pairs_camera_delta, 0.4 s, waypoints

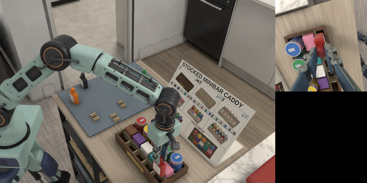R 83 239 1000, -2 74 67, -81 38 -44, 19. Base. Camera 1909, 2 -74 -67

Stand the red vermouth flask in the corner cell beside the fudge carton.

position x=-1 y=+27 z=+25 rotation rx=+0.0 ry=+0.4 rz=+0.3 grip=-10 | base forward=+0 left=+0 turn_left=+0.0
